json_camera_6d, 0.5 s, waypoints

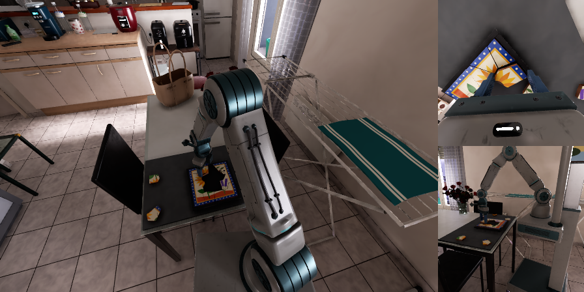R -75 111 823, 0 67 74, 38 -69 62, 71. Base. Camera 1490, 0 -68 -74
{"arm": {"position": [-0.075, 0.111, 0.823], "rotation": [-0.926, -0.282, 0.252, 0.378, -0.685, 0.622], "gripper": 0.071}, "base": [0.000, 0.000, 0.000]}

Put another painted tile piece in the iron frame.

{"arm": {"position": [-0.075, 0.115, 0.827], "rotation": [-0.929, -0.275, 0.247, 0.370, -0.688, 0.624], "gripper": 0.067}, "base": [0.000, 0.000, 0.000]}
